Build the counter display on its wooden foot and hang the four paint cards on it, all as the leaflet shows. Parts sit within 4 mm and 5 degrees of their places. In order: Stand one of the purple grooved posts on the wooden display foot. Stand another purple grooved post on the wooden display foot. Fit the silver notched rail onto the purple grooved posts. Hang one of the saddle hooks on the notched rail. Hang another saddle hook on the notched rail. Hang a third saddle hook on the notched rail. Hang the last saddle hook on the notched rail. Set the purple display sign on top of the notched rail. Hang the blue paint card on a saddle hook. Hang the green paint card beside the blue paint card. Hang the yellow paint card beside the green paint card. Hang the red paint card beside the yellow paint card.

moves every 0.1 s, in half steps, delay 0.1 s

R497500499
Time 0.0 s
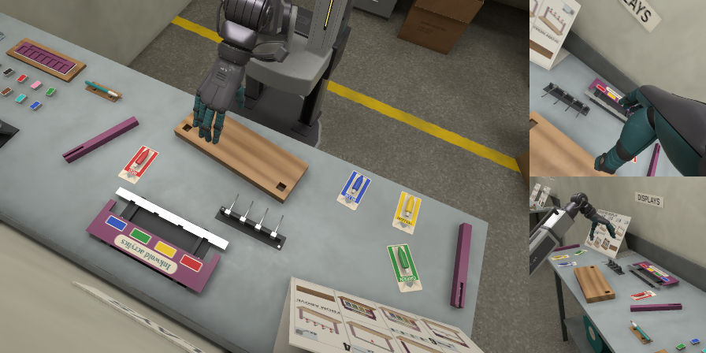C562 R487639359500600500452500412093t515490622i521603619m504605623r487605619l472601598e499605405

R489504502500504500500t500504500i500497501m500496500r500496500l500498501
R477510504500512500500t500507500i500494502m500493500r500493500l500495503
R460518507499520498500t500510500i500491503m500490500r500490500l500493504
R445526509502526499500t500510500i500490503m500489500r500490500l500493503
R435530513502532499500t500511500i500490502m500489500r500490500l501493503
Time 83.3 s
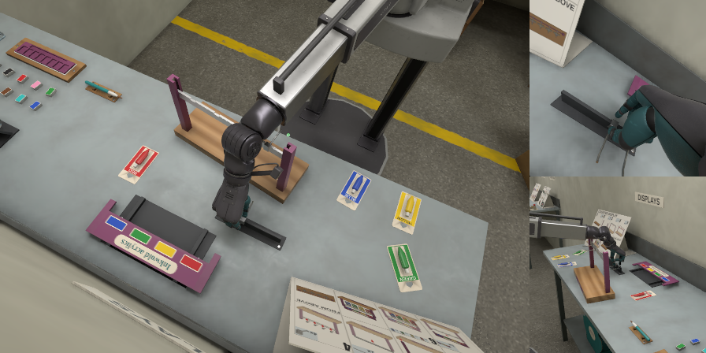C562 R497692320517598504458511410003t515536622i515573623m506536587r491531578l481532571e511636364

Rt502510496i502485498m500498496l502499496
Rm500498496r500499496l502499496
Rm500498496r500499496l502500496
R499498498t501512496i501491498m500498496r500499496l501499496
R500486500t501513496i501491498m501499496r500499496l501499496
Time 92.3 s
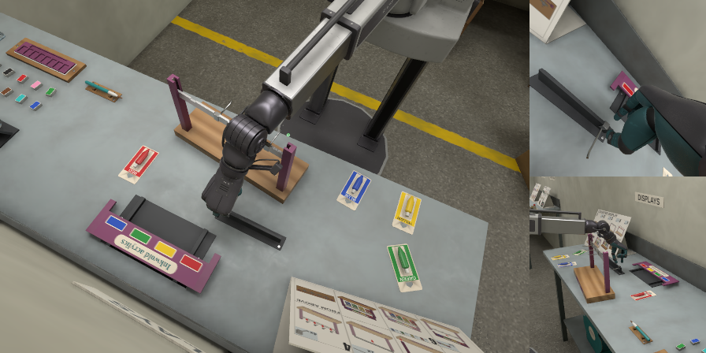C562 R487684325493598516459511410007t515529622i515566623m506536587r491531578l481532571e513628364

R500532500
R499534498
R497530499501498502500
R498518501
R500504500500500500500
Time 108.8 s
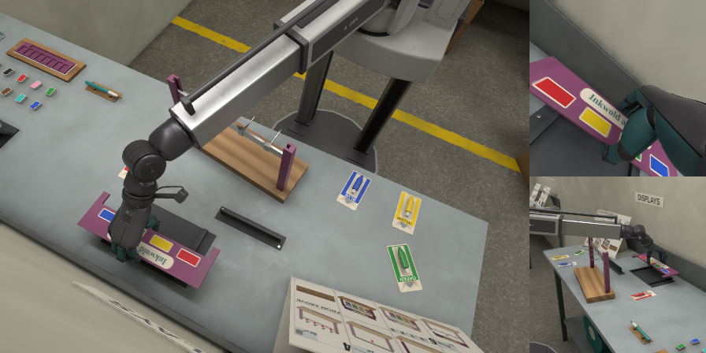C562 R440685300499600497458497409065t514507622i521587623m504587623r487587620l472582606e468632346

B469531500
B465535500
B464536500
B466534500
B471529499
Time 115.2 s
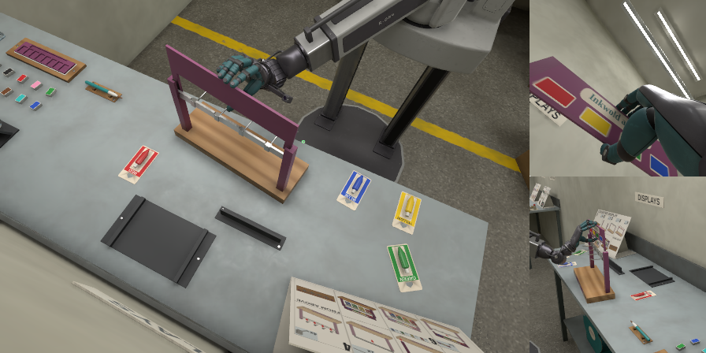C562 R490630369445498417506400499065t514507622i521587623m504587623r487587620l472582606e533650424

R497510499501500497500
R497510499498500497500
R496510500
R496512500499500498500
R496512500499500498500
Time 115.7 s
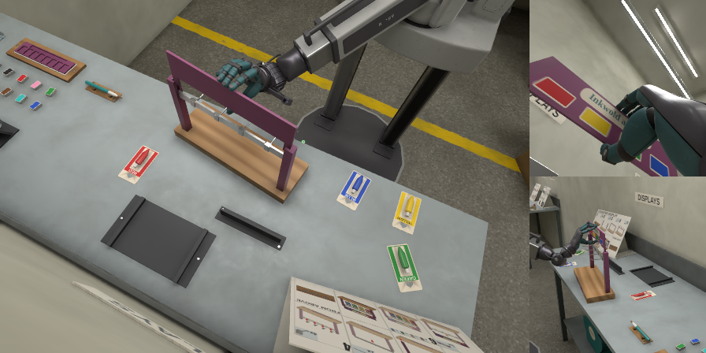C562 R489633369444498417504400500065t515507622i521587623m504587623r487587620l472582606e533652424

R496510500499500498500
R497510499499500498500
R497510499499500498500
R497510499499500498500
R497512499
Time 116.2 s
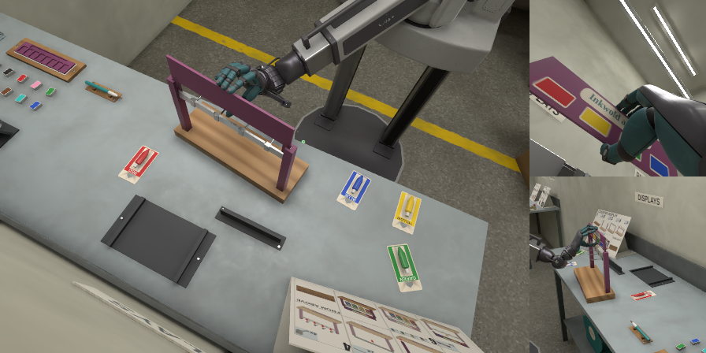C562 R488635370444498417503400501065t515507622i521587623m504587623r487587620l472582606e533654423

R499512498
R499508498
hold
hold
Rt502520497
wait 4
Rt501510499i500493500m500496500r500498500
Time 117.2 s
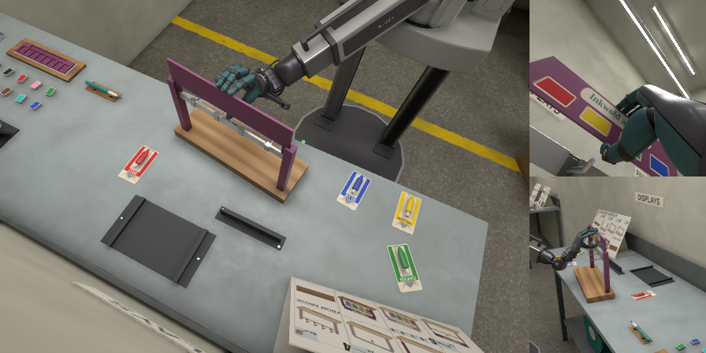C562 R488637370444498417502400501066t515507622i521588622m504588623r487588620l472582606e532656423

Rt499500500i500499500m500499500r500499500
Rt500499500i500501500m500501500r500501500l500501500
R499502498t500499500
Rt500499500i500501500m500501500r500501500l500502500
Rt500499500m500501500r500501500
Rt500495500i500504500m500505500r500505500l500505499
Rt500493500i500508499m500508500r500507500l500510496
Rt500493500m500507500r500507500l500510496
Ri500503499m500503500l500508497
Rt500499499
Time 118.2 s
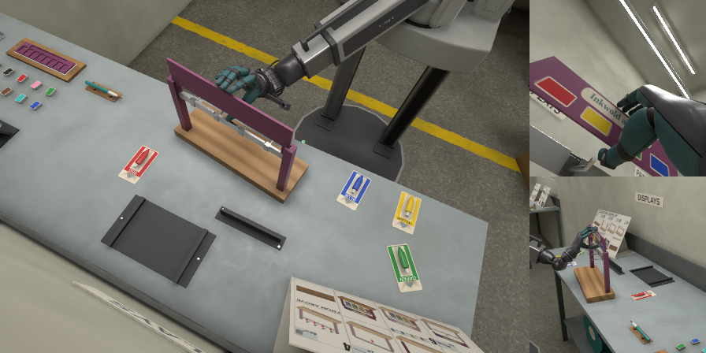C562 R488638370444498417502400501083t515499622i521597621m504597623r487596620l472592603e533656423

Ri500499500
R507500508
R517502525
R532498530504494502500
R547488521510484506500
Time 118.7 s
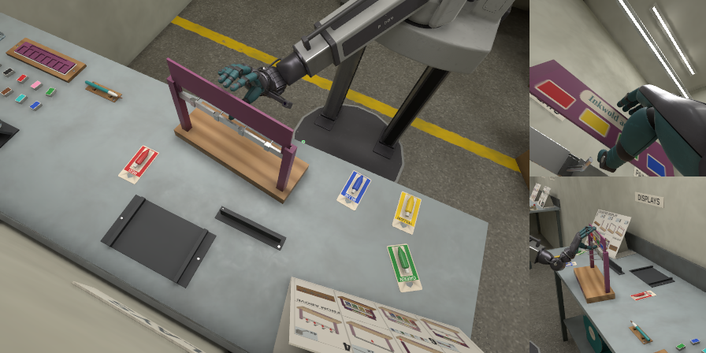C562 R491638373445498417502400501084t515498621i521597621m504598623r487598620l472596601e536655428

R554484505517476509500t500504500i500485502m500496500r500497500l500497501
R552486490521472511500t500507500i500482502m500493500r500494500l500495502
R549492480522470510500t500510500i500482501m500490500r500491500l500492503
R546496475522470510500t500511500i500493500m500490500r500490500l500495502
R544500476525472511500t500509500i500495500m500489500r500489500l501495502
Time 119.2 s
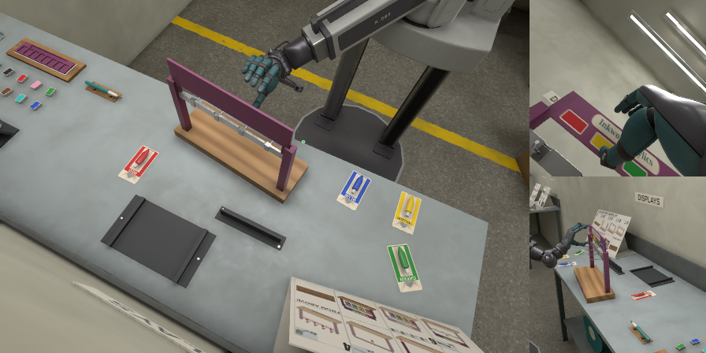C562 R505635373463508408511401487065t515505622i521579623m504591623r487592620l472591603e538648433

R544504476527472510500t500508500i500497500m500489500r500489500l501494502
R542510477528472509500t500506500m500493500r500489500l500492502
R541512478528474509500t500506500m500495500r500496500l500491502
R542514480528476509500t500497500m500499500r500496500l500496501
R543516482528476509500t500503500i500495500m500497500l500496501
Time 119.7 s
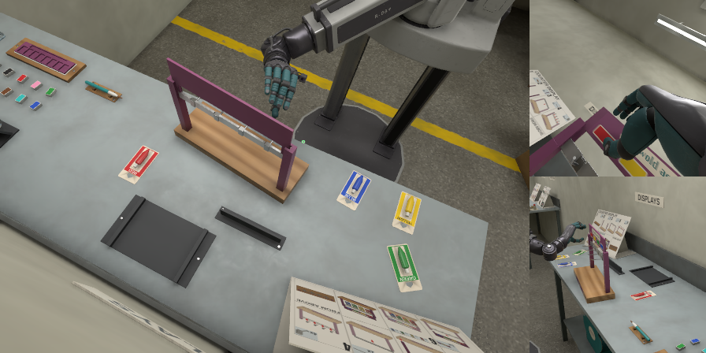C562 R518637367484530406525409467043t515517622i521574623m504577623r487576620l472580607e537639433

R544520483528474509500t500499500i500500501l500501500
R544522483531476509500t500502500i500501500l500498500
R545526482531476509500t500503500
R548528483528476509500
R550530482528478509500t500503500l500499500
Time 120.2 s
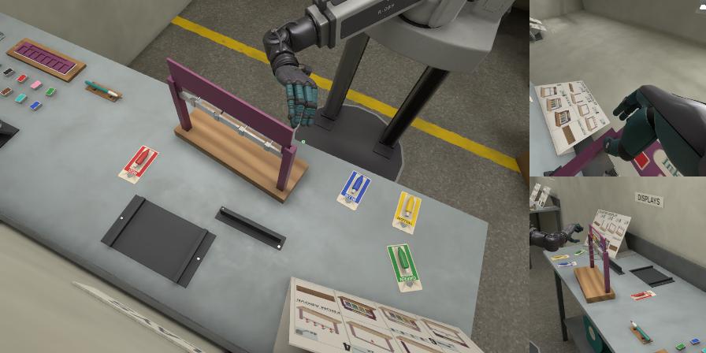C562 R532645362502556417543425450040t515519622i521574623m504574623r487574620l472576607e538630426

R550534482531478509500l500500501
R551538481531478509500
R554542482531478509500
R555546483531480509500
R555550483532482511500
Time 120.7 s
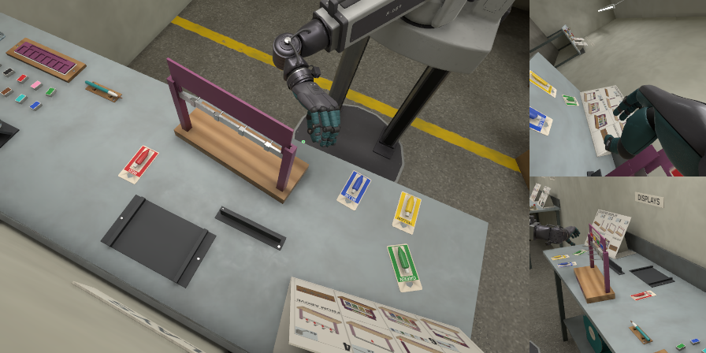C562 R547656358511578438560446441038t515521622i521574623m504574623r487574620l472576607e543627415

R554554484532482511500
R554556484532482511500
R554556484531482512500
R555558486532482514500
R555558486532482514500
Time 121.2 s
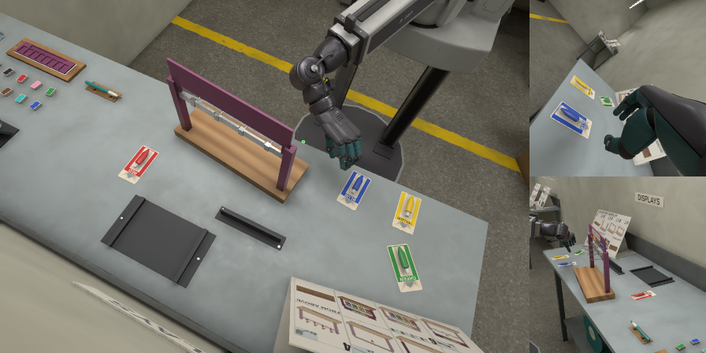C562 R561671355510593463573469440038t515521622i521574623m504574623r487574620l472576607e551628404

R555558486531482512500
R552554485529484510500
R546548487527486510500
R538538489521488508500
R527526491515490505500
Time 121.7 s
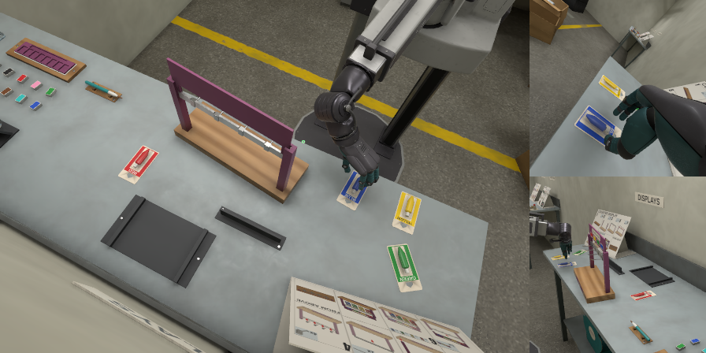C562 R576687352501600494585496448038t515521622i521574623m504574623r487574620l472576607e565633385

R516514495510494501500
hold
hold
R497500499
hold
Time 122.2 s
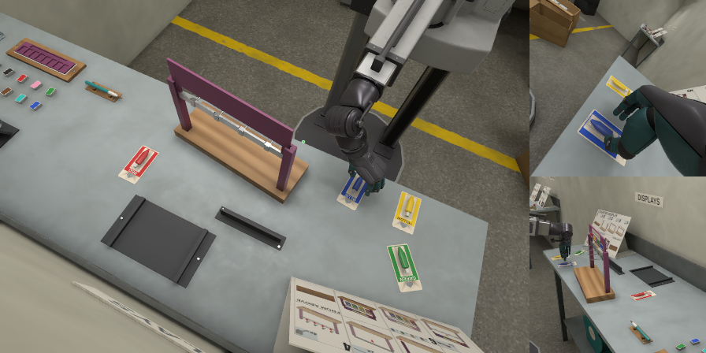C562 R579690352500600500587500451038t515521622i521574623m504574623r487574620l472576607e566634382

hold
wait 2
R498520501
R498538501t500501500i500499500m500498500r500498500l500498500
R497540499i499500500m500499500
R497534499t500507499i500497500m500498500
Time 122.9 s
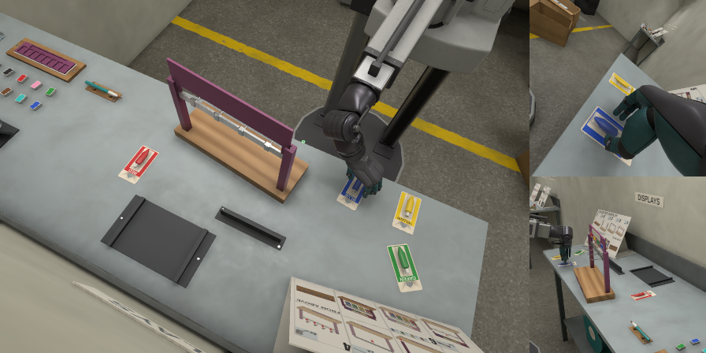C562 R579695352500600500587500451037t515521622i521574623m504573623r487573620l472575608e566638382

R500520500t500502500i500498500
R500506500t500504499m500498500
Rt500499500m500499500
Rm500498500r500497500l500496500
Rt500502501i500496500m500495500r500494500l500492500
Rm500495500r500494500l500492500
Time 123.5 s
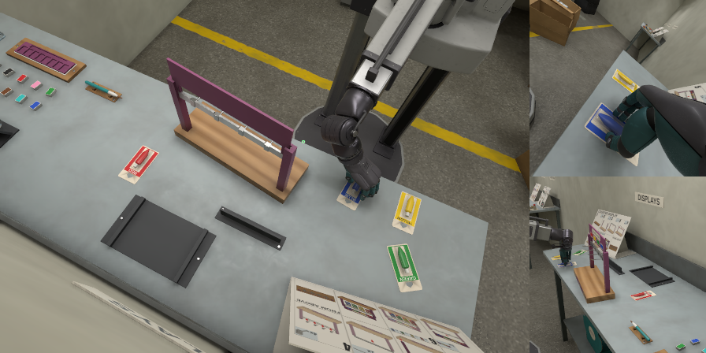C562 R579699352500600500587500451031t515525621i521571623m504570623r487571620l472572608e566642382

Rt500504500i500496500m500495500r500494500l500494500
Rt500504500i500496500m500495500r500494500l500495500
Rt499500500i500496500m500499500r500494500
Ri500496500m500501500l501496500
Rt500505499i500499500m500498500r500498499l501499500
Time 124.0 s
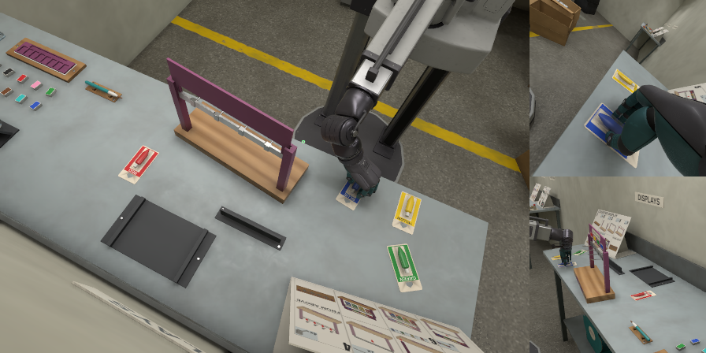C562 R579699352500600500587500451024t515526622i521565623m504565623r487562620l472562608e566642382

Rt501514496i500497499m500495499r500498499
Rt502520493i500493498m500494498r501497499
R497498499t501520493i500491497m501494497
R497484499i500489498m501493498l500499500
R495464499497500499500t500518494r500496499
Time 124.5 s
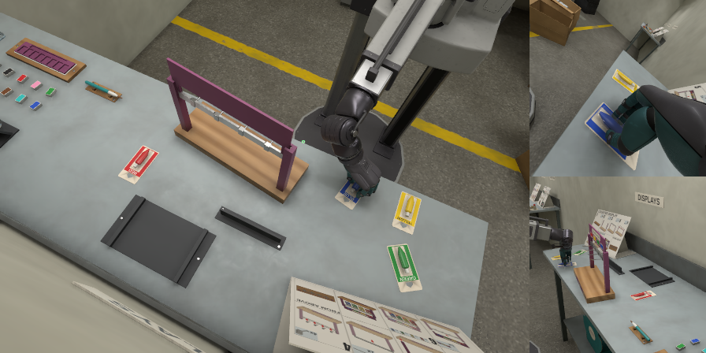C562 R579698352500600500587500451021t517529622i521566623m504564623r488562620l473562608e566641382

R485446502495498499500m500493498
R473434505491494501500
R456422512483492503500
R441418519477490504500
R431420525474488506500
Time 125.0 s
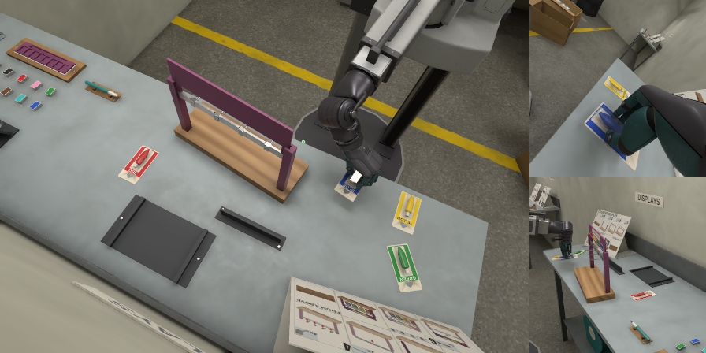C562 R574683353499600492589497454021t517529622i521565623m504563623r487561620l473561608e562629386

R427424530470488509500
R424430533468488510500
R421434540468490512500
R422442542466492513500
R422448544464494514500
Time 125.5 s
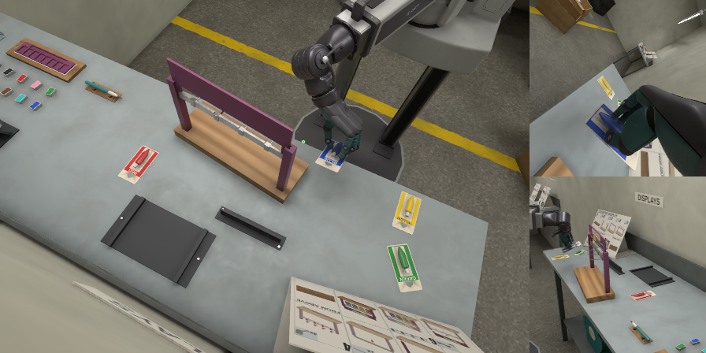C562 R554662361493593464594493465021t517529622i521565623m504563623r487561620l473561608e548615402

R422458544464496514500t499518494
R423466546465498516500
R421478547465502516500
R421488547467504515500
R423498546468506517500
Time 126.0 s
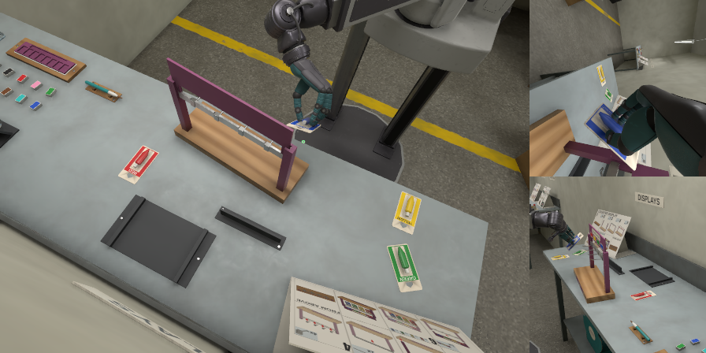C562 R531650375482572433595496470021t516529622i521565623m504563623r487561620l473561608e534613427

R424508548466508518500
R427518549466510518500
R429526549468512517500
R431532548469512518500
R431538548470512520500
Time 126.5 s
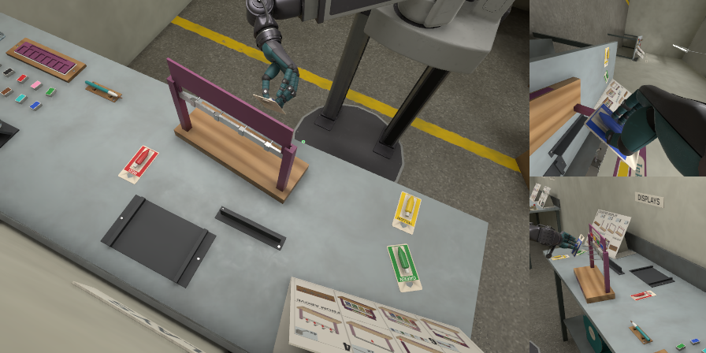C562 R512652387468547417593500464021t516529622i521565623m504563623r487561620l473561608e526623443

R432542545470514520500
R431544544472514519500
R428546539472514519500
R424546533472514519500
R426542524475512517500t498518494
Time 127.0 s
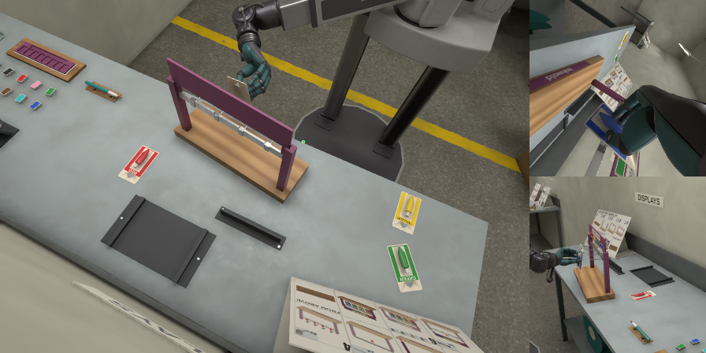C562 R493662399452514413588504453021t516529622i521565623m504563623r487561620l473561608e516643458

R430536516478508513500
R445526505483506510500
R461516500488504507500
R478508499
hold
